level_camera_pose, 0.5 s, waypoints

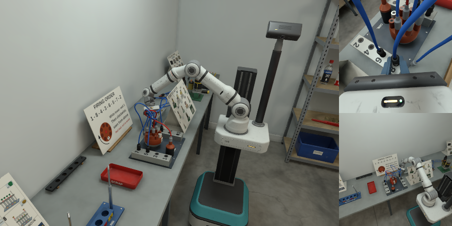R -60 823 1444, 23 73 -64, -94 0 -34, 20. Base. Camera 1716, 3 45 89, 100 -6 0
R485706611523573436406500466020 B500500500

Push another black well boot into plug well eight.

R485711611523573436406500466000
